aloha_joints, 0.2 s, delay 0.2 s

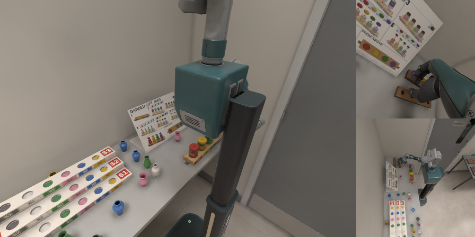R joints -25 28 32 115 43 -64 -14, 367 -423 160, 3 -5 -100, 100 -3 3, 16, tips 15 31 125, 23 63 125, 6 62 126, -10 40 66, -22 39 60. Torso joints 912. Base. Camera -242 503 780, 55 -65 -53, -75 -66 3
[-0.432, 0.496, 0.563, 2.000, 0.747, -1.122, -0.238, 0.16, 0.015, 0.031, 0.125, 0.023, 0.063, 0.125, 0.006, 0.062, 0.126, -0.010, 0.040, 0.066, -0.022, 0.039, 0.060, 0.912, 0.000, 0.000, 0.000]

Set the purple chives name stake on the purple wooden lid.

[-0.122, 0.622, 0.401, 1.638, 0.792, -1.100, -0.277, 0.16, 0.015, 0.032, 0.125, 0.023, 0.063, 0.125, 0.006, 0.062, 0.126, -0.010, 0.040, 0.065, -0.021, 0.039, 0.060, 0.912, 0.000, 0.000, 0.000]
